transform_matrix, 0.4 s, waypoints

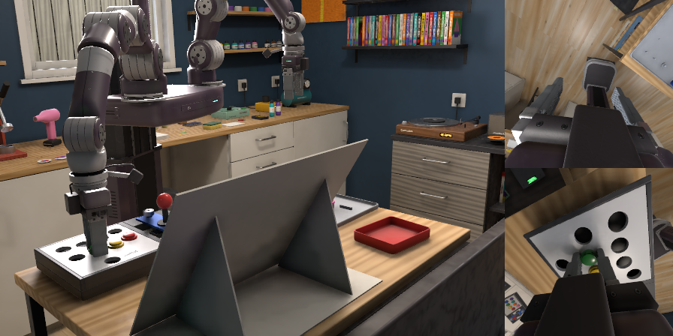R 247 -653 878, 0 -1 -100, -83 56 -1, 32. L 379 190 1087, 0 0 -100, 0 -100 0, 94. Base. Camera 886 -1358 1263, -38 89 -25, 92 39 -3
right matrix: -0.557 -0.830 0.003 0.247 -0.830 0.557 -0.006 -0.653 0.003 -0.006 -1.000 0.878; gripper: 0.032
left matrix: 1.000 0.000 -0.001 0.379 0.000 -1.000 0.001 0.190 -0.001 -0.001 -1.000 1.087; gripper: 0.094
base: 0.000 0.000 0.000

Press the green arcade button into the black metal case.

right matrix: -0.557 -0.830 0.002 0.247 -0.830 0.557 -0.004 -0.653 0.002 -0.004 -1.000 0.880; gripper: 0.047
left matrix: 1.000 0.000 -0.002 0.379 0.000 -1.000 0.002 0.189 -0.002 -0.002 -1.000 1.087
